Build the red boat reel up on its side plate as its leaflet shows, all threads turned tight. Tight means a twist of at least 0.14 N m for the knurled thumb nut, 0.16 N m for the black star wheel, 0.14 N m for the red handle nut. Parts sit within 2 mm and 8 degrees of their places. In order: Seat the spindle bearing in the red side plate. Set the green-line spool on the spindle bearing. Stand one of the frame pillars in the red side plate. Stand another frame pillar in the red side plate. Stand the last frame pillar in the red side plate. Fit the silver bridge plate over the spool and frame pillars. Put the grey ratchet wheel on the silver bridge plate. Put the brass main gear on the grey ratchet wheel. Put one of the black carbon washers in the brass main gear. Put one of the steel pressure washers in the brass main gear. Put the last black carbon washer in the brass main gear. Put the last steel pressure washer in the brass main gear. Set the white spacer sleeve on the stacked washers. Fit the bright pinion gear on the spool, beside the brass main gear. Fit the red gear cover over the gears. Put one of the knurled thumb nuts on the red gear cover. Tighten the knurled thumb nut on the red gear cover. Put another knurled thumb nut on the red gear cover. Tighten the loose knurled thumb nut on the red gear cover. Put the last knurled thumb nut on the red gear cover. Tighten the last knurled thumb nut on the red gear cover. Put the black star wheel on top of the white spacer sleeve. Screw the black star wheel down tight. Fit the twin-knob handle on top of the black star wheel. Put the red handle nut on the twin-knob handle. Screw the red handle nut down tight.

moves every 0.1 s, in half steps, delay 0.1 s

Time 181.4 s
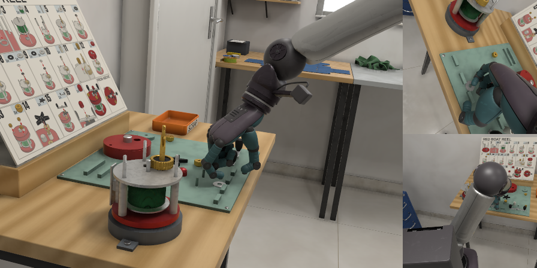C517 R520579450511599505408512463021t517522606i517572608m506544574r490540566l478540560e608475442

R476492496
hold
hold
hold
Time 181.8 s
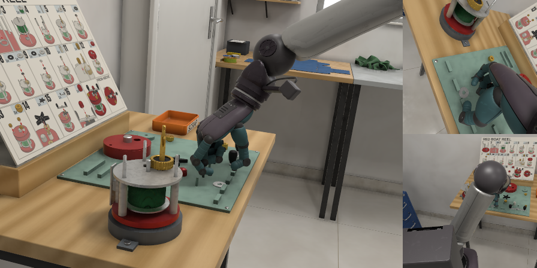C517 R515578449512599505408513463021t517522606i517572608m506544574r490540566l478540560e605475442

hold
R501490499497506500500
R503484500496512501500
R501482501492522503500
R501488501489530503500
